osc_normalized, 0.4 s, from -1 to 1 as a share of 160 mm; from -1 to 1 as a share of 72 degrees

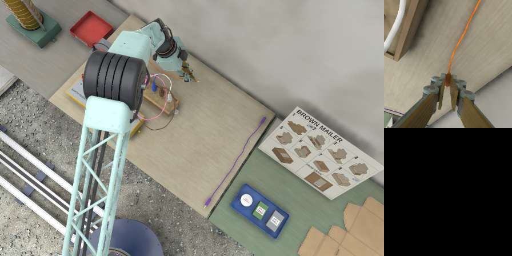R 949 252 73, 20 -44 -88, 90 43 -1, 11. Camera 419 0 1282, 26 8 -96, 58 -81 9

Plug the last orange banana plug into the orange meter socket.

[-0.119, 0.116, 0.592, -0.224, 0.150, 0.222, 1.00]
